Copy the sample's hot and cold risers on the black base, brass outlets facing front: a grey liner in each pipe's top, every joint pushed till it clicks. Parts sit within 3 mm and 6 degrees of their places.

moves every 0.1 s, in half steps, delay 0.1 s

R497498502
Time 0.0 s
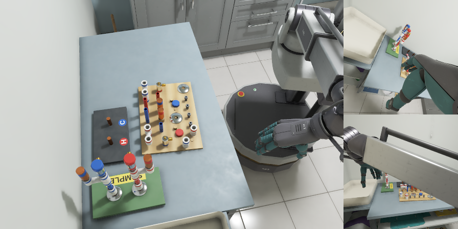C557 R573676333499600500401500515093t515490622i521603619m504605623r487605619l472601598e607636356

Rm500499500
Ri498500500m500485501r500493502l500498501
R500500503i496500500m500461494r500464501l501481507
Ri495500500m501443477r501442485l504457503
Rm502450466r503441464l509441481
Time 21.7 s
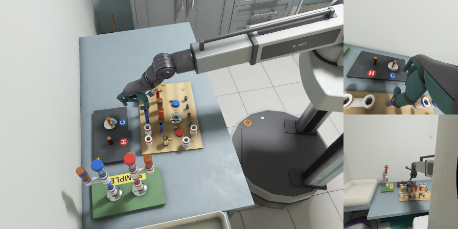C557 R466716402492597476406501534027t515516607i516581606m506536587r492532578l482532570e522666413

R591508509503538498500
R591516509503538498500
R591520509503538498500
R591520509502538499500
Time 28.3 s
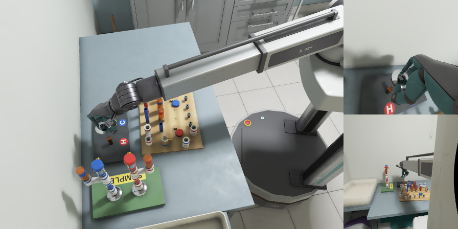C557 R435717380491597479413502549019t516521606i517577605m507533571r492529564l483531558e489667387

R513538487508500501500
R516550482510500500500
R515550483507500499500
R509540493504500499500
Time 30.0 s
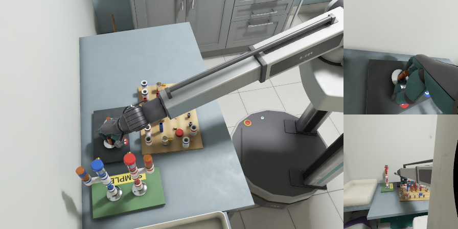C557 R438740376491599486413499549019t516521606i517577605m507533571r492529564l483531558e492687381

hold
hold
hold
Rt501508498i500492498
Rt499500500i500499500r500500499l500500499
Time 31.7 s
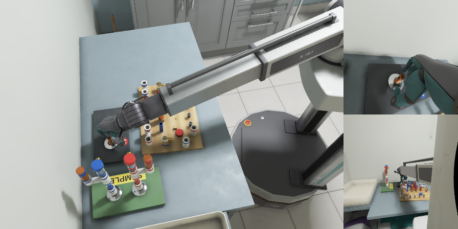C557 R438733376491599486413499549029t515515607i516581608m507536586r492531576l482532568e492681381

Rl500500502
Rt501498503i500503504m499502505l500500503
Rt501492509i502511509m498513520r500500501l500500501
Rt501484512i503518510m498533532l501500501
Rt500480510i507517506m500552529
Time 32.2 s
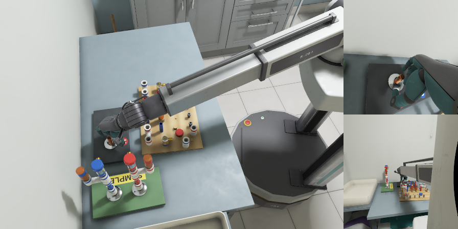C557 R438733376491599486413499549049t517506616i517593617m505548606r492532578l482532570e492681381

R498500501t499484505i505508502m499554517
Ri505504500m502534504l500500501
Rt500497501i502502500m502518500
Rt499499501
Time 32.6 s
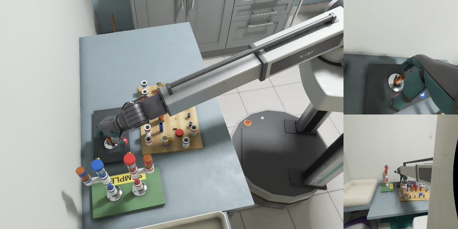C557 R438733376491599486413499549093t516490622i524603619m506602623r492532578l482532570e492681381

R500494503t499503500i500499500m500498499
R501474502t499507500i500496502m500492500
R508454501t500510500i500493502m500489500
R541448501502496499500t500511500i500491503m500489500
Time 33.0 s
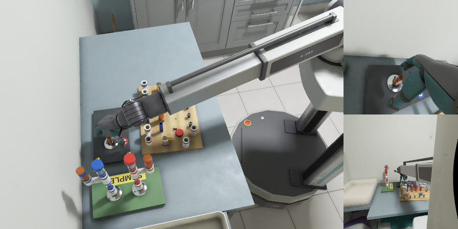C557 R439728376491599486413499549086t515497622i524599620m506596623r492532578l482532571e493676381

R577456501506494498500t500511500i500492502m500489500
R598466499508492497500t500511500i500492502m500489500
R607476500506492495500t500509500i500491501m500489500
R610486500506492495500t500507500i500490501m500489500
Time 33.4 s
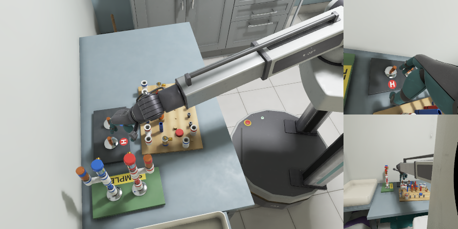C557 R458721376493599490410498544060t515510622i523588623m506582623r492532578l482532571e511669381

R610492500506492495500t500506500i500489500m500494500
R611498499506492495500t500505500i500490500m500494500
R611500499506492495500t500506500i500492500
R611502499506492495500t500506500i500498500
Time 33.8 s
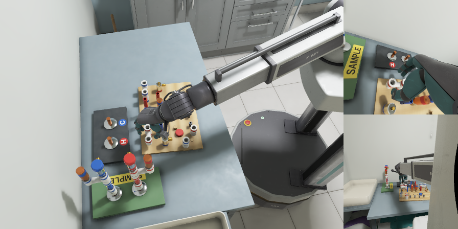C557 R482719375496600494408498539042t515517622i523575623m506574623r492532578l482532571e533668382

R608502499506492495500t500500499i500498500
R610502500506492495500t500501500
R602506501506494495500i500498500
R577518501506494495500t500503500
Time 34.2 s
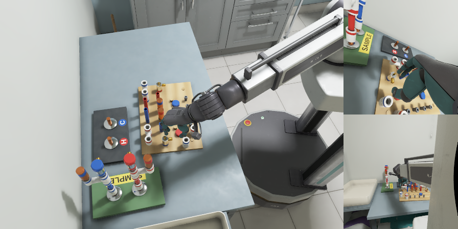C557 R505720375498600499406498534038t515520622i523573623m506573623r492532578l482532571e555667383

R541530501
R516524500
hold
hold
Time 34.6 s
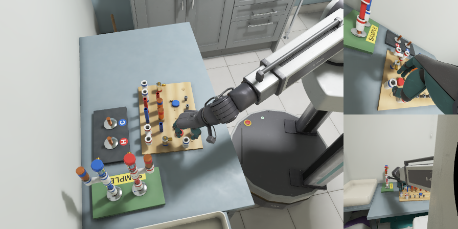C557 R511724375499600500405499532036t515522622i523573623m506573623r492532578l482532571e559670382

hold
R498520501499500498500
R499538498
R497540500499500498500
R498528501
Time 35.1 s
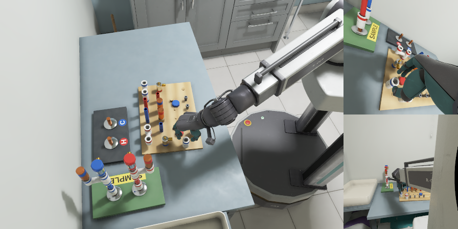C557 R511729374500600500405500532036t515522622i523573623m506573623r492532578l482532571e559675382

R500516503
hold
hold
hold
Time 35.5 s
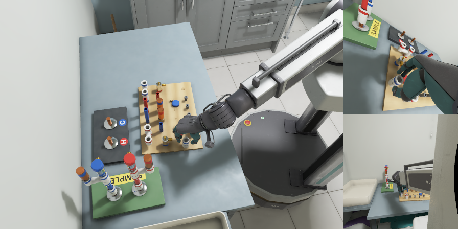C557 R511732374500600500405500532036t515522622i523573623m506573623r492532578l482532571e559677382

R498500501t500503500i500494500m500496500
R496500501t500505500i500492500m500494500
Ri500492500m500494500
R498500501t500504500i500492499m500494500
Rt500504500i500493499m500494500
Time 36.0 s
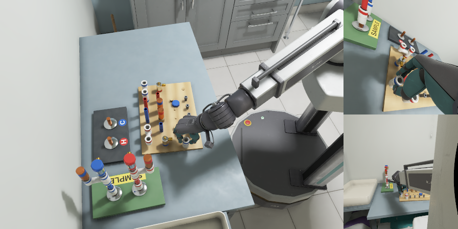C557 R510732374500600500405500532023t515527622i524563623m506566623r492532578l482532571e558677382

Rt500502500i500497500m500494500
Rt500500499i500501500m500494500
Rt500506498i499497499m500497498
Rt501515496i499493499m500495497r500499496l501500497
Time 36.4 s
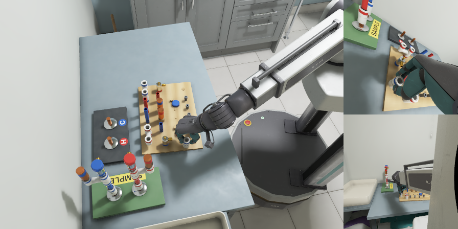C557 R510732374500600500405500532021t515526622i524561623m506561624r492532578l482532571e558677382

Rl502499496
Rt502516495i499493498m500493497r500499496
Ri499492498m499492497r500499496l502499496
Rr500499496l501499496
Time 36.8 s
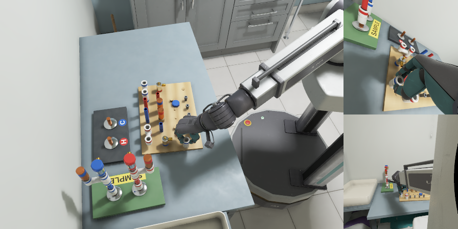C557 R510732374500600500405500532018t515528622i524561623m506562623r492530574l483531566e558677382

Rr500499496l501499496
R497496502t502516495i498491498m500491496r500499496l501500496
R494476505t502517494i498490497r500499496l501500497
R485454507r500499496l501500497
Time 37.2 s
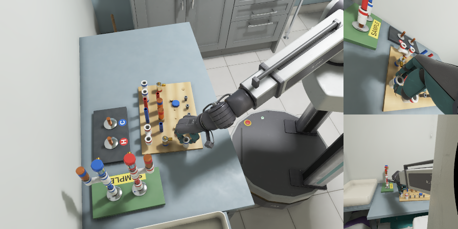C557 R510730374500600500405500532018t515528622i524561623m506562623r492529569l483530561e558675382

R463436514t503518494r499499496
R438430521r499500496l500501498
R417440527t503519494m499490496
R402456531t503522492i497489497m499489495r500500497l500501499
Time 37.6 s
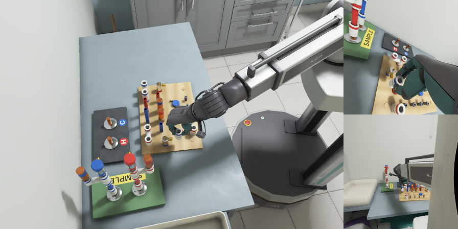C557 R498717378501600500405501532018t515528622i524561622m506561623r492529565l483531557e547664385

R398472535t503523492i497488497
R396480536t504525490i497486496m500488494r500500498
R396482536
R395482534m500488495
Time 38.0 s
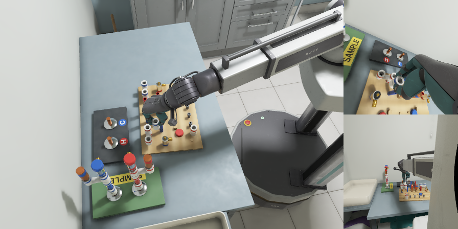C557 R476712385501600500405501532017t515528622i523560622m506561622r492529564l483531557e527660389

R395482534t503526490
R396482536
R398482535
R395484534
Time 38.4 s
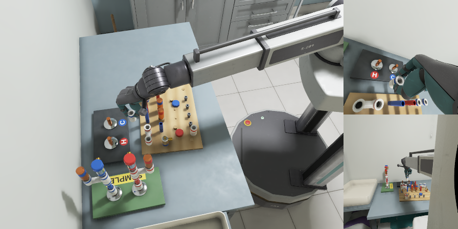C557 R454708392501600500405501532017t515528622i523560622m506561623r492529564l483531557e505657394

R393486536
R404492533
R433514525
R464532513
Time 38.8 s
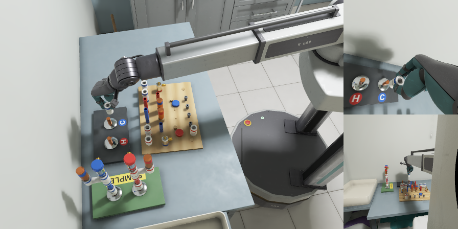C557 R435707398501600500405501532017t515528622i523560622m506561623r492529564l483531557e486656399

R488526504
R498510501
R501500502
hold
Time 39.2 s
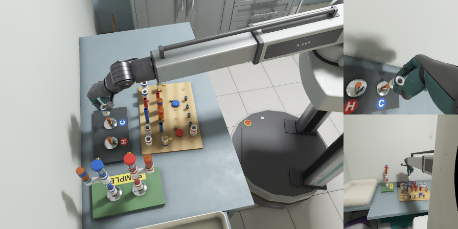C557 R433710399500600500405500532017t515528622i523560622m506561623r492529564l483531557e485659399

hold
hold
R500514503497500500500
R500530503
R500540503494500499500
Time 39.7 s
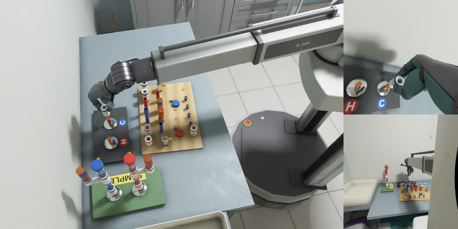C557 R433713399501600499405501532017t515528622i523560622m506561623r492529564l483531557e485662400

R498538501
R498528501
R501518502
R501510502
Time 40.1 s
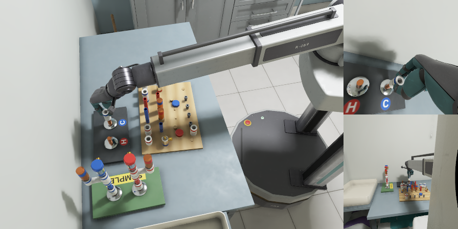C557 R433720399501600497405502532017t515528622i523560622m506561623r492529564l483531557e485667401

hold
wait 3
R500500503t504530487i498485495m499486494
R500508503t505534484i498483494m499484492
R500518503t505534483i497482494
